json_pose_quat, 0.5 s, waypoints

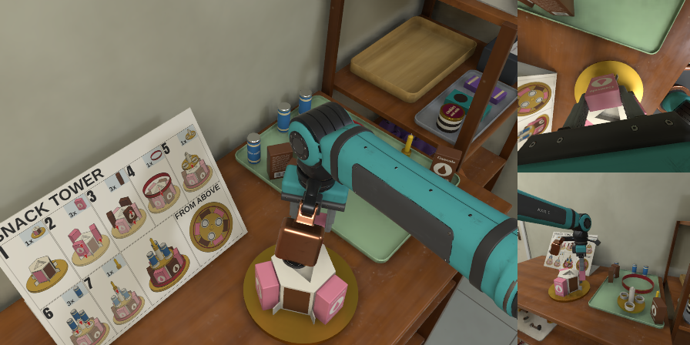R 684 -73 138, 0 0 -100, -81 -59 0, 53. Camera 305 364 918, 51 -42 -75, -64 -77 -1
{"arm": {"position": [0.684, -0.073, 0.138], "rotation": [0.001, -0.890, 0.455, 0.002], "gripper": 0.053}}

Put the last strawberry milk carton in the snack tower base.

{"arm": {"position": [0.681, -0.070, 0.087], "rotation": [0.002, -0.890, 0.455, 0.002], "gripper": 0.047}}
